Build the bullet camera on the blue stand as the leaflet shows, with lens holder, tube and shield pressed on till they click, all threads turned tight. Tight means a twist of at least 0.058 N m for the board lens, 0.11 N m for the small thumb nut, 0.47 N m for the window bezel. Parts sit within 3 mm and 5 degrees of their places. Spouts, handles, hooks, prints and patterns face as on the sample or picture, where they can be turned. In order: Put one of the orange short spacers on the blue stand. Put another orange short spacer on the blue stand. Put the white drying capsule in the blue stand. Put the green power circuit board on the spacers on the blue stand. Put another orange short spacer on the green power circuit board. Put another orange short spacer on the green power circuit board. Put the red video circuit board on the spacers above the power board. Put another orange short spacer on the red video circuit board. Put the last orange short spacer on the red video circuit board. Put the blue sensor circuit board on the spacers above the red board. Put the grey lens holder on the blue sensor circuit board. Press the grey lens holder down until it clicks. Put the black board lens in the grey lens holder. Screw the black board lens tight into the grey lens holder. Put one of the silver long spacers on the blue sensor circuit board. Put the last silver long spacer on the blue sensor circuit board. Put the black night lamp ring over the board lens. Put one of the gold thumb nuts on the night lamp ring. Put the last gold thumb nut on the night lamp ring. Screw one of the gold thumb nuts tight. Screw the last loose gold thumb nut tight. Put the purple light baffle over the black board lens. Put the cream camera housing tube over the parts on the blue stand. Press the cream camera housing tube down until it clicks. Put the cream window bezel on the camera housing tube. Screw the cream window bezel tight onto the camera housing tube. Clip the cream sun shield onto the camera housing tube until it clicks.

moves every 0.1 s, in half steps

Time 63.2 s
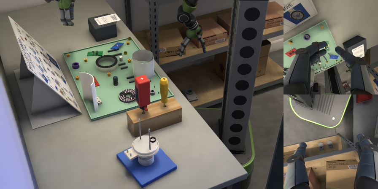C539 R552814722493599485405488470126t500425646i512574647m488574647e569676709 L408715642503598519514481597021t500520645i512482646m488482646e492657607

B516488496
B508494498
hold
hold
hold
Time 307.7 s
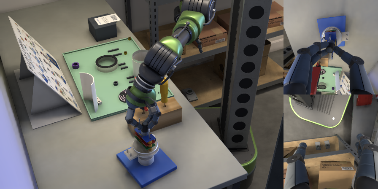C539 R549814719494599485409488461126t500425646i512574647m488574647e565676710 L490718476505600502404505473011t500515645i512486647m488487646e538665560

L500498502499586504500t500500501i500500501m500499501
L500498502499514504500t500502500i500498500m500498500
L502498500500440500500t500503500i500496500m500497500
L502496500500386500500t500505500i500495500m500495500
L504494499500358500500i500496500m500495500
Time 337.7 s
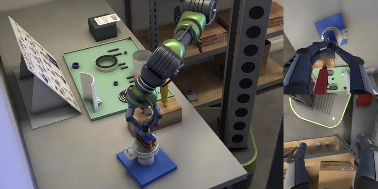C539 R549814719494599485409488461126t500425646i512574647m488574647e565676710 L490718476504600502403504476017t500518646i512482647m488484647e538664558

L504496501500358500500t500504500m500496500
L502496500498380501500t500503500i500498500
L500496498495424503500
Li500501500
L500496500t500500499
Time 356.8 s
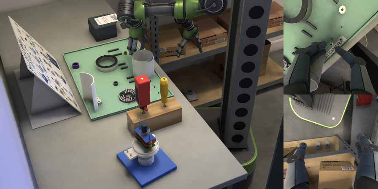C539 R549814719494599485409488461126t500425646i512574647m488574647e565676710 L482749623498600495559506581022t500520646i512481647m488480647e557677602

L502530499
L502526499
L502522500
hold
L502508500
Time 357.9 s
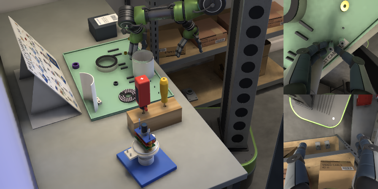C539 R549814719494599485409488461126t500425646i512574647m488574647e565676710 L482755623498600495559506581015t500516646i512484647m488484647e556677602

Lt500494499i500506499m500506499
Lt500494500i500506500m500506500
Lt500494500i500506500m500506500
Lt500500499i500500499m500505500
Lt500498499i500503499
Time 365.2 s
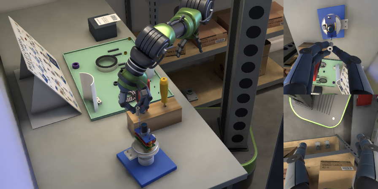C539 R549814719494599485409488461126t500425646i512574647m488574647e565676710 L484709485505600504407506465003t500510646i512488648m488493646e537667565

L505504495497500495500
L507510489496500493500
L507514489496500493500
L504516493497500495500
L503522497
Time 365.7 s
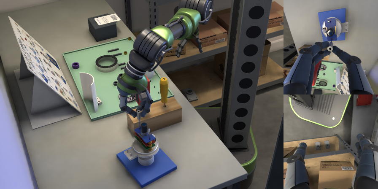C539 R549814719494599485409488461126t500425646i512574647m488574647e565676710 L485712483509600502407509464003t500510646i512488648m488493646e536666564

L504530501
L503540503
L503548503
L503544503
L501534502t500498499i500504498
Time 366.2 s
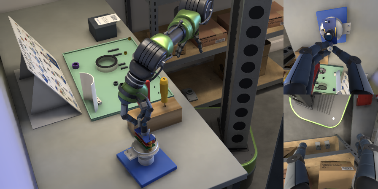C539 R549814719494599485409488461126t500425646i512574647m488574647e565676710 L485720483509600502407509464003t500510646i512488648m488493646e537667565

Lt500499500i500502500
L501506502t500501500i500499500m500499500
Lt500502500i500498500m500497500
Lt500504500i500497500m500496500
Lt500505500i500496500m500495500
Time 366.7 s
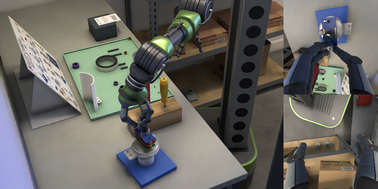C539 R549814719494599485409488461126t500425646i512574647m488574647e565676710 L485722483509600501407509464008t500513646i512485648m488490646e537667565

Lt500505499i500496499m500494500
Li500499499
Lm500496501
hold
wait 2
L501474502i500501500
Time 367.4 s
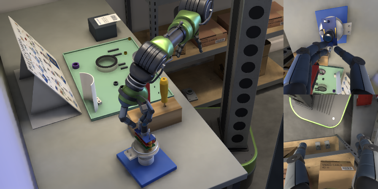C539 R549814719494599485409488461126t500425646i512574647m488574647e565676710 L485722483509600501407509464016t500517645i512483647m488484647e537667565

L501450502
L499432504500504500500
L493428511500510500500
L477438528500520500500
L458448550500530500500t500503501i500497500m500497500
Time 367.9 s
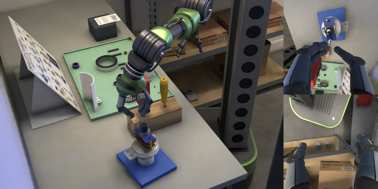C539 R549814719494599485409488461126t500425646i512574647m488574647e565676710 L483711484509600501405509469016t500517645i512484647m488484647e536666565

L440458574500540500500
L428462596500546500500t500502500
L425468612500548502500
L429474621501548502500
L435482629501548502500
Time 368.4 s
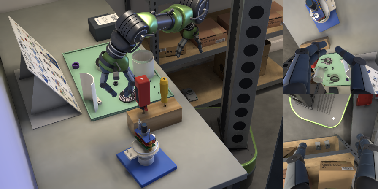C539 R549814719494599485409489461126t500425646i512574647m488574647e565676710 L470704502508600498400508498021t500520645i512481647m488482647e533668571

L442486632502548500500
L452492637502548500500
L459496638502546500500
L467504640502546500500
L473508644502546500500
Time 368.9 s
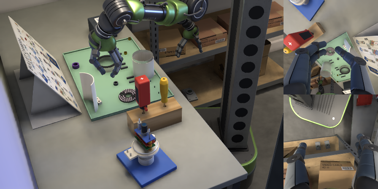C539 R549814719494599485409488461126t500425646i512574647m488574647e565676710 L459703529507600496405508531021t500520645i512481647m488481647e533671582

L483514644502548500500
L489518643501548502500
L497522643501548502500
L502526642502546500500
L510530642502546500500
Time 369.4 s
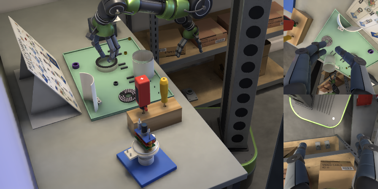C539 R549814719494599485409488461126t500425646i512574647m488574647e565676710 L456707558505600494421508561021t500520645i512481647m488481647e539675592

L514534641502548500500
L521538638502548500500
L526540635502548500500
L533544633502548500500
L537548630504548501500
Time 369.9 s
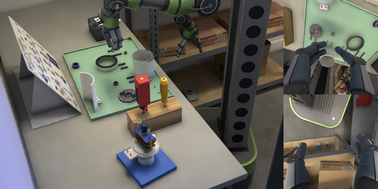C539 R549814719494599485409488461126t500425646i512574647m488574647e565676710 L460715586503600493445507583021t500520645i512481647m488481647e549676600

L542552629504548501500
L547554626502548500500
L549558622502548500500
L553560617502548500500
L554566611502550499500
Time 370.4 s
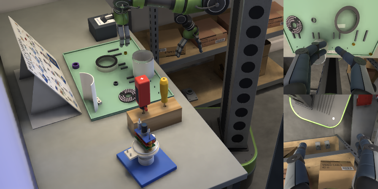C539 R549814719494599485409488461126t500425646i512574647m488574647e565676710 L468726612500600493476507597021t500520645i512481647m488481647e558677602

L556572603502550499500
L552580592502548499500
L550584577502544500500
L538578556502534500500
L525566535502522500500
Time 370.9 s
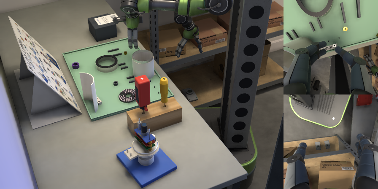C539 R549814719494599485409488461126t500425646i512574647m488574647e565676710 L478742630499600494508507599021t500520645i512481647m488481647e562676601

L513542515502512500500
L505522505
hold
hold
hold
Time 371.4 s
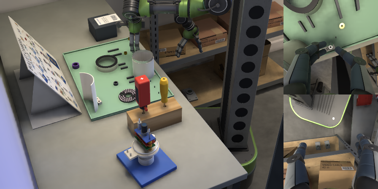C539 R549814719494599485409488461126t500425646i512574647m488574647e565676710 L480747632498600495513506599021t500520645i512481647m488481647e562676601

hold
hold
hold
L500500498
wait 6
L502514499
L502526499
L502532499
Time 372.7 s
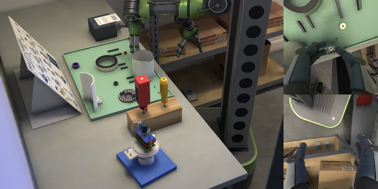C539 R549814719494599485409488461126t500425646i512574647m488574647e565676710 L480750631498600495513506599021t500520645i512481647m488481647e562676601

L502530500
L500526500
L500524500
hold
L502508499
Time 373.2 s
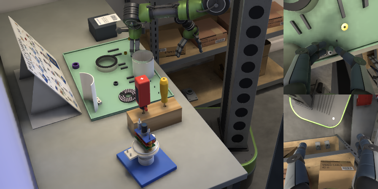C539 R549814719494599485409488461126t500425646i512574647m488574647e565676710 L480755631498600494513506599021t500520645i512481647m488481647e560677602

hold
hold
Lt500496500i500505500m500505500
Lt500495500i500506500m500506500
Li500506500
Lt500495500i500506499m500506499
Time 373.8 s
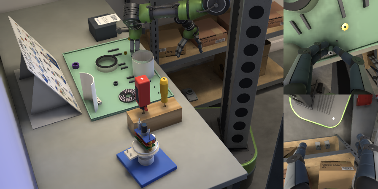C539 R549814719494599485409488461126t500425646i512574647m488574647e565676710 L480755631498600495513506599011t500515645i512486647m488487647e560677602

Lt500495500i500506499m500506499
Lt500495500i500506500m500505500
Lt500501500i500505500m500499500
Lt500501500i500505500
Lt500496499i500501499m500504499
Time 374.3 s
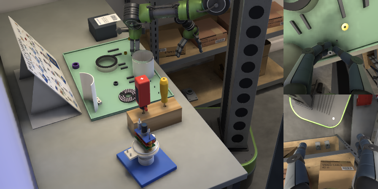C539 R549814719494599485409488461126t500425646i512574647m488574647e565676710 L480755631498600495513506599006t500514646i512494647m488488647e560677602

hold
Lt500496499
hold
hold
L502480500m500504498
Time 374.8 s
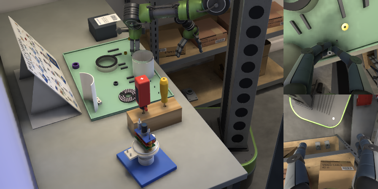C539 R549814719494599485409488461126t500425646i512574647m488574647e565676710 L480755631498600495513506599003t500511646i512493646m488489648e560677602

L501460496500496500500
L496432483500488500500
L492412463500476500500
L487398440500466500500
L486392421500458500500
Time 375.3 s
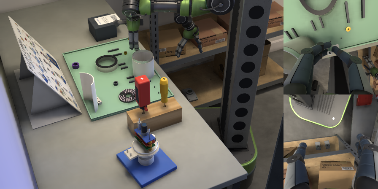C539 R549814719494599485409488461126t500425646i512574647m488574647e565676710 L478740625499600495500505600003t500511646i512493646m488489647e564676601

L485394404500454500500
L485398396500452500500
L487404388498452500500
L488408384498452500500
L491414381498452500500
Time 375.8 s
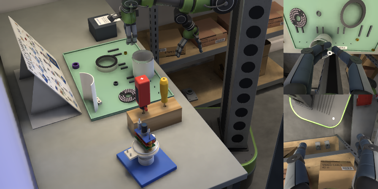C539 R549814719494599485409488461126t500425646i512574647m488574647e565676710 L475720603500600495467505594003t500511646i512493646m488489647e565676604

L495416380498452500500
L498422376498452500500
L501424373498452500500
L504428369498452500500
L506432368498452500500
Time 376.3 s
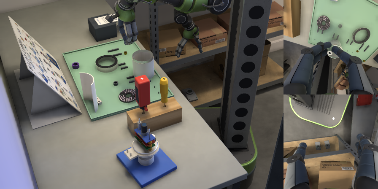C539 R549814719494599485409488461126t500425646i512574647m488574647e565676710 L474704578502600495438505578003t500511646i512493646m488489647e558677603

L509436366498452500500
L511440365498452500500
L513446363500452500500
L518450362500452500500
L520456361498452500500
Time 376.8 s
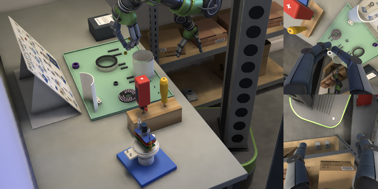C539 R549814719494599485409488461126t500425646i512574647m488574647e565676710 L476693551504600497415505553003t500511646i512493646m488489647e548676595

L523460359499452498500
L525468358499454498500
L525472358498454500500
L527480358498454500500
L529486357498452500500
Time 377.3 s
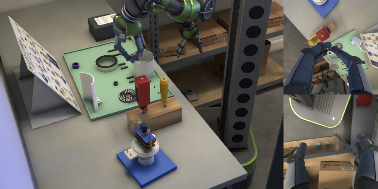C539 R549814719494599485409488461126t500425646i512574647m488574647e565676710 L481687522505600498403505523003t500511646i512493646m488489647e540673581

L531496357498452500500
L533504358498454500500
L535514360498454501500
L534524362498454501500
L533538366498454500500
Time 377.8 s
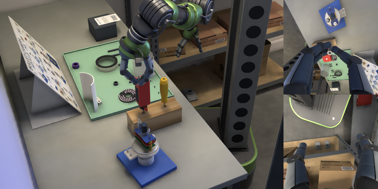C539 R549814719494599485409488461126t500425646i512574647m488574647e565676710 L487690493506600500401506490003t500511646i512493646m488489647e538668567

L532552372498454500500
L530570388498456500500
L526582407498458501500
L519582437498466500500
L511570463496476499500
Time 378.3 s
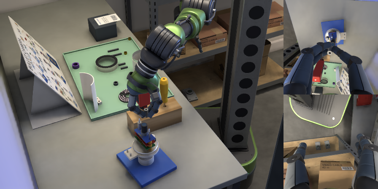C539 R549814719494599485409488461126t500425646i512574647m488574647e565676710 L492704472506600503408506462003t500511646i512493646m488489647e538663557

L505546487
L502524499498494501500
hold
hold
hold
hold
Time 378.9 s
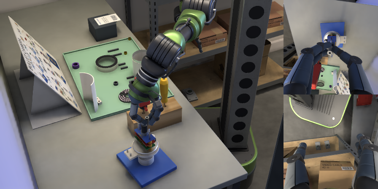C539 R549814719494599485409488461126t500425646i512574647m488574647e565676710 L492709471505600502409506458003t500511646i512493646m488489647e538663557

hold
hold
L501496504
hold
hold
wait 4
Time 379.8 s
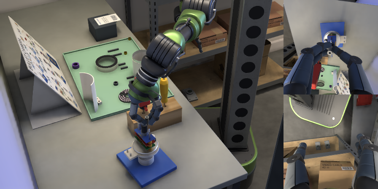C539 R549814719494599485409488461126t500425646i512574647m488574647e565676710 L492709471505600502409505458003t500511646i512493646m488489647e538663557

L506502493501500496500
L510506484501500494500
L510512482
L509514488
L505520495
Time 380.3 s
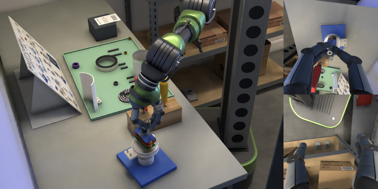C539 R549814719494599485409488461126t500425646i512574647m488574647e565676710 L494711469508600503410508458003t500511646i512493646m488489647e537661555

L504528499
L503540503
L501550502
L501546502
L501536502t500499500m500503499
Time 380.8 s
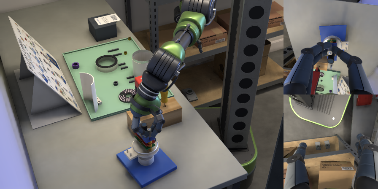C539 R549814719494599485409488461126t500425646i512574647m488574647e565676710 L494720469508600503409508458003t500511646i512493646m488489647e537661555

L501520502m500501500
Lt500501500i500499500m500499500
Lt500502500i500497500m500498500
Lt500503500i500496500m500496500
Lt500504500i500495500m500495500
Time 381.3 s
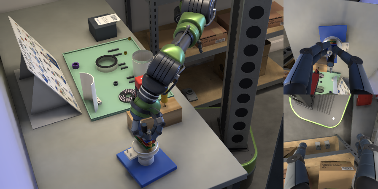C539 R549814719494599485409488461126t500425646i512574647m488574647e565676710 L494722469508600502409508458009t500514646i512490646m488486647e537662555

Li500494501m500497500
Lm500499499
Li500496500
Li500498500
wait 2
L503476503
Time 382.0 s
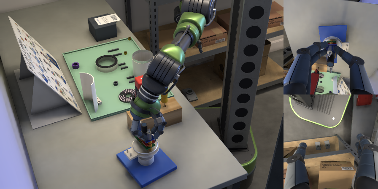C539 R549814719494599485409488461126t500425646i512574647m488574647e565676710 L494722469508600502409508458015t500517646i512485646m488484646e537662555

L503452503
L501438502
L501438502
L501454502
hold
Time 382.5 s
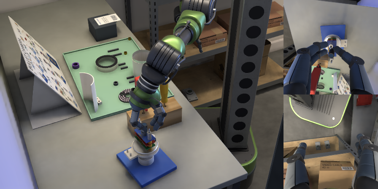C539 R549814719494599485409488461126t500425646i512574647m488574647e565676710 L494712469508600502409508458015t500517646i512485646m488484646e537662555

hold
hold
hold
Li500499500
Lt500509502i500491503m500492503
Lt500527505i500473505m500473505
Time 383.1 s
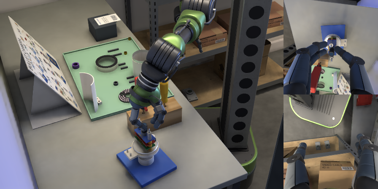C539 R549814719494599485409488461126t500425646i512574647m488574647e565676710 L494711469508600502409508458024t500521647i512480648m488480648e537661555

Lt500542503i500456503m500456503
Lt500548497i500455498m500455498
Lt500535495i500465495m500465495
hold
hold
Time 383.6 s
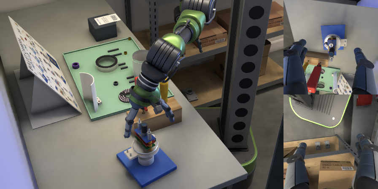C539 R549814719494599485409488461126t500425646i512574647m488574647e565676710 L494711469508600502409508458126t500574646i512428647m488428647e537661555

Lt500502499
L503496505t500496500i500503500m500503500
L501488521500504500500t500488500i500512500m500511500
L498476545500508500500m500511500
L494466579502510500500t500490499i500510499m500510499
L492458605502512500500t500490499i500510499m500510499
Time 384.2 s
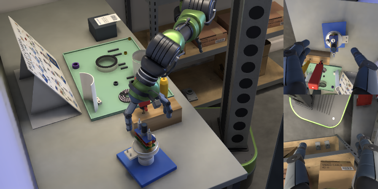C539 R549814719494599485409488461126t500425646i512574647m488574647e565676710 L493708474508600502408508461107t500563646i512439647m488439647e538664559

L491456625504514501500t500489500i500511500m500510500
L489454633504514501500t500488500i500512500m500512500
L489456637504514501500t500488499i500512497m500512499
L488460639504514501500t500489495i500512493m500511495
L488466641506516501500t500488489i500513487m500512489
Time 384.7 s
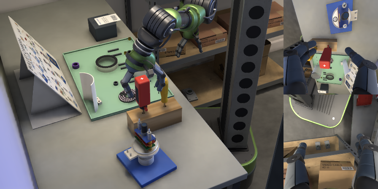C539 R549814719494599485409488461126t500425646i512574647m488574647e565676710 L490700500507600503405508470071t500545644i512458644m488456645e542671575

L487470643506516501500t500487485i500512487m500513485
L487476643506518501500t500488489i500511491m500511489
L485484642506518501500t500489494i500505496m500510494
L483496642508520502500t500501500i500500499m500499500
L479510641508522502500t500496499i500504499m500504499
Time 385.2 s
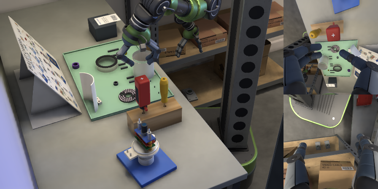C539 R549814719494599485409488461126t500425646i512574647m488574647e565676710 L488696526507600505402508481040t500529630i512471631m488472631e548676591

L477534632508526500500t500497498i500503499m500502499
L476558622508530500500
L476584603508530500500t500498499
L478604585506528501500t500499500m500501500
L481620565506526501500
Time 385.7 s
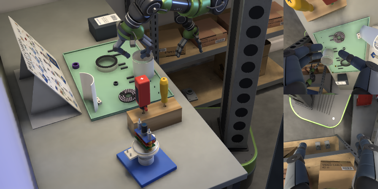C539 R549814719494599485409488461126t500425646i512574647m488574647e565676710 L482708552509599508400509502035t500526629i512474630m488474630e556677602

L483630547504522501500t500500501i500501500m500501500
L484636533504518501500
L488638524501514502500
L492636515501510502500
L496628509
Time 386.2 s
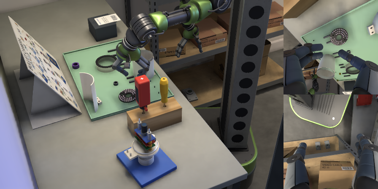C539 R549814719494599485409488461126t500425646i512574647m488574647e565676710 L479735559510599510402508515035t500526630i512475630m488474630e559677604

L499608506
L499582504
L501548502
L502522500
L502506500
